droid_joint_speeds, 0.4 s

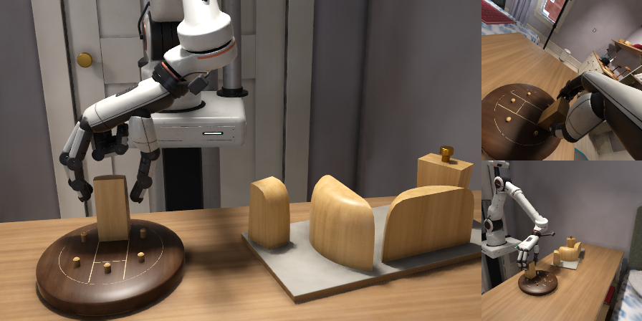R joints -13 23 112 -74 74 111, 588 -50 111, 6 -14 -99, 10 -98 15, 61, tips 22 25 177, 34 107 178, 9 107 178, -14 58 82, -32 59 75. Torso joints 514. Camera 1398 149 449, -94 2 -34, 2 100 -1

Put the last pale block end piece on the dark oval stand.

[-0.01, -0.22, -0.05, 0.02, 0.20, -0.29, 0.52, 0.000, 0.000, 0.000, 0.000, 0.000, 0.000, 0.000, 0.000, 0.000, 0.000, 0.001, 0.011, 0.004, -0.008, 0.011, 0.000]
